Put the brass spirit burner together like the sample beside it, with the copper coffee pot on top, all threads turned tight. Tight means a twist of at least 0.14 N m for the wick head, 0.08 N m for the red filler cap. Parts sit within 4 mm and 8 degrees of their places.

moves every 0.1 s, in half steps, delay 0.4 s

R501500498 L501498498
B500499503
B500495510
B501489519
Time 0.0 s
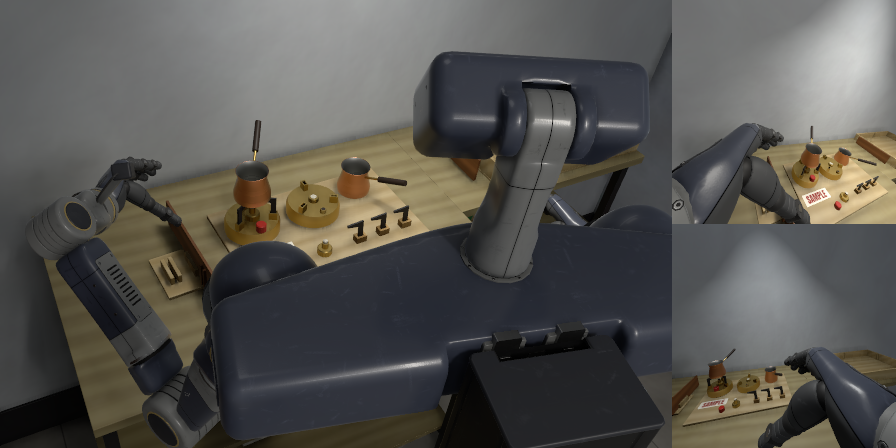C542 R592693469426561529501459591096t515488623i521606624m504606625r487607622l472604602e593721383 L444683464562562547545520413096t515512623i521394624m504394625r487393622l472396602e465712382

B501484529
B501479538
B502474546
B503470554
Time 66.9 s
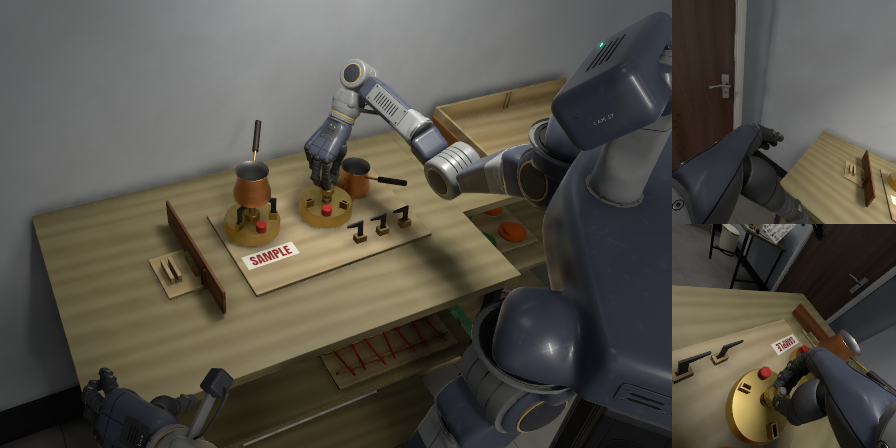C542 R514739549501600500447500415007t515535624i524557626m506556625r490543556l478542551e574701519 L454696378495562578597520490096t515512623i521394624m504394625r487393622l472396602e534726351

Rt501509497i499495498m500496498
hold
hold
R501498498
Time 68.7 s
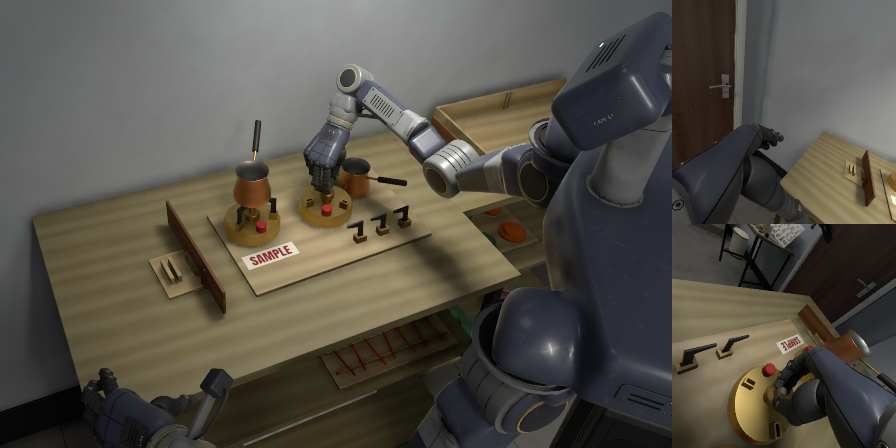C542 R513742549500600500448500414007t515535624i524557625m506556625r489543556l478542551e574701518 L454696378495562578597520490096t515512623i521394624m504394625r487393622l472396602e534726350

R501506498
R501498498
Rt500510497i499496499m500497499
hold
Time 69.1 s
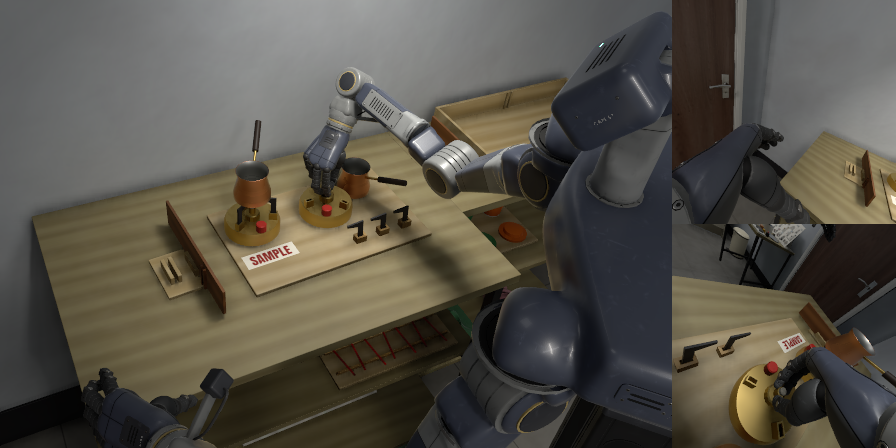C542 R514744549500600500449500414007t515535624i524557625m506556625r489543556l478542551e574702518 L454696378495562578597520490096t515512623i521394624m504394625r487393622l472396602e534726351

hold
hold
hold
R502504499499526502500t500508498m500497499
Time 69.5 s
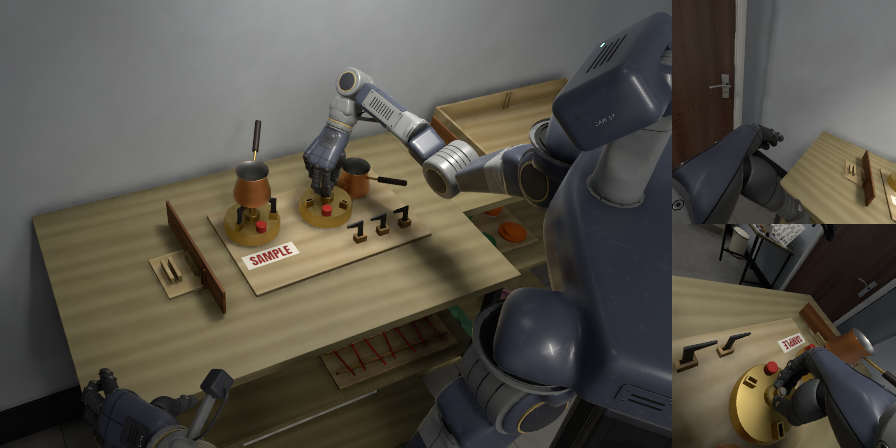C542 R514744549501600500448500414007t515535624i524557625m506556625r489543556l478542551e574702518 L454696378495562578597520490096t515512623i521394624m504394625r487393622l472396602e534726351

R503506497499558502500
R503506497500582500500
R502508499501600498500i500497499
R502508499500608500500t503509497i500498499
R502508499500608500500t503508498
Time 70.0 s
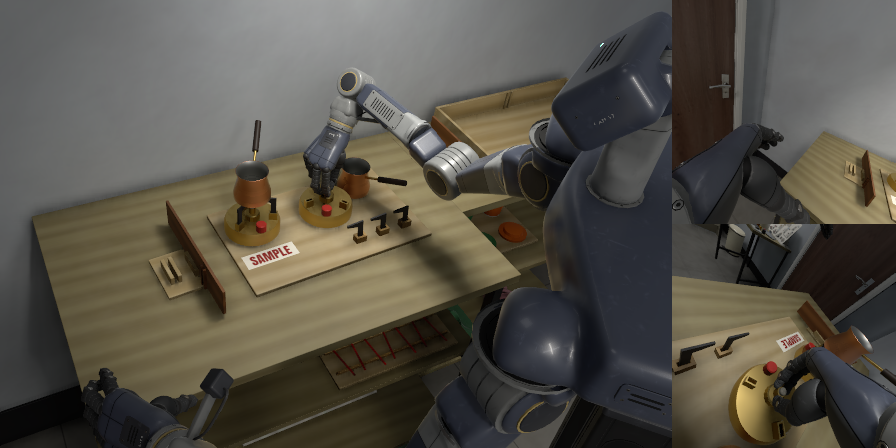C542 R514744549500600500437500422007t514534624i524556625m506556625r489543556l478542551e578708515 L454696378495562578597520490096t515512623i521394624m504394625r487393622l472396602e534726350

R502510499498608499500i499499500
R502510499498610499500t504509498
R503510497500608500500t504510497i499498499m500496498
R503510497500608500500
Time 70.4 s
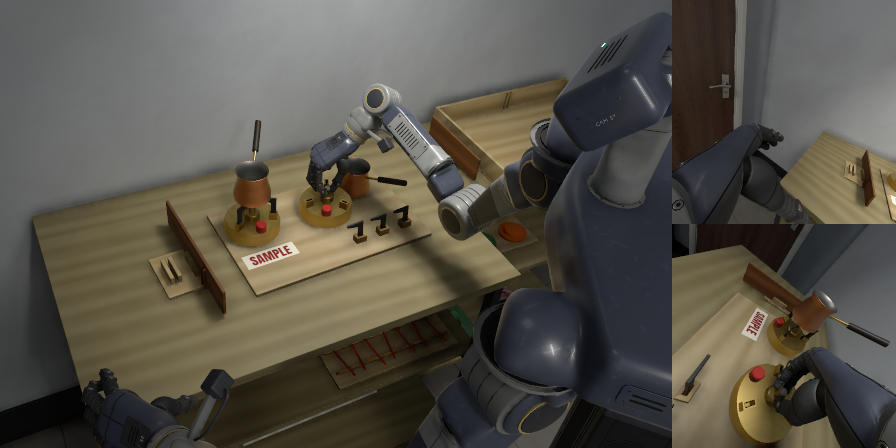C542 R514744548500600501401500486007t513534624i524555625m506557625r489543556l478542551e585723499 L454696378495562578597520490096t515512623i521394624m504394625r487393622l472396602e534726350

R503510497499608498500t504508497
R503510497499608498500t504509497i499496499m500495498
R503510497498610499500t503510497i499495499m500494498
R503510497498610499500
